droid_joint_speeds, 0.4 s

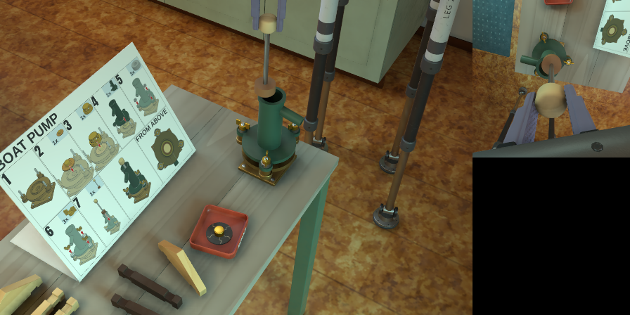R joints -27 117 72 92 62 105 -82, 667 -203 1163, 1 1 -100, 16 -99 -1, 33. Torso joints 625. Camera 1557 1 1787, -65 -19 -74, -29 96 0

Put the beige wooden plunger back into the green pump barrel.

[-0.12, -0.03, -0.04, 0.20, -0.02, -0.05, -0.08, 0.79, -0.001]
